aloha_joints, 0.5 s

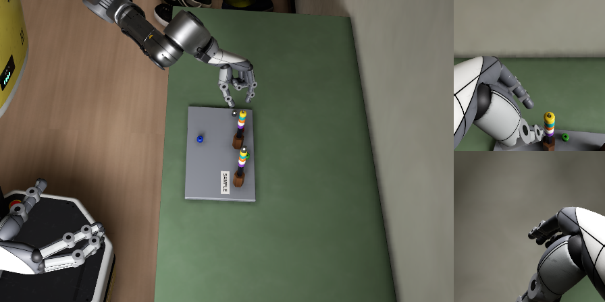R joints -8 37 65 130 -80 68 -107, 362 -419 558, 54 84 7, 84 -54 -4, 104, tips 9 -10 133, 25 112 135, 7 113 135, -11 113 131. L joints 18 34 -36 122 5 -81 92, 605 183 167, 24 -40 -88, -86 -52 0, 15, tips 15 -29 134, 17 -73 135, 7 -47 80, -11 -44 71. Torso joints 828. Base. Camera 586 -930 1444, 0 60 -80, 99 11 9
[0.319, 0.592, -0.633, 2.123, 0.095, -1.421, 1.600, 0.14, 0.015, -0.029, 0.134, 0.017, -0.073, 0.135, 0.007, -0.047, 0.080, -0.011, -0.044, 0.071, -0.147, 0.640, 1.143, 2.263, -1.400, 1.184, -1.866, 1.00, 0.009, -0.010, 0.133, 0.025, 0.112, 0.135, 0.007, 0.113, 0.135, -0.011, 0.113, 0.131, 0.828, 0.000, 0.000, 0.000]

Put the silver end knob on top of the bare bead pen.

[0.359, 0.710, -0.615, 2.125, 0.284, -1.364, 1.424, 0.15, 0.015, -0.028, 0.134, 0.017, -0.073, 0.135, 0.006, -0.047, 0.080, -0.011, -0.044, 0.071, -0.147, 0.641, 1.143, 2.262, -1.400, 1.184, -1.867, 1.00, 0.009, -0.010, 0.133, 0.025, 0.112, 0.135, 0.007, 0.113, 0.135, -0.011, 0.113, 0.131, 0.828, 0.000, 0.000, 0.000]
